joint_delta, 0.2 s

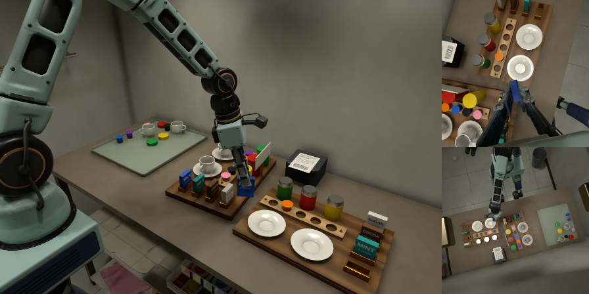R joints 2 28 -22 114 2 28 37, 475 -214 950, 12 -22 -97, -86 -50 0, 15. Torso joints 386. Base. Camera -110 -559 1424, 71 52 -49, 58 -81 -1

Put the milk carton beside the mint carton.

R554530492452518517487498 B500500500
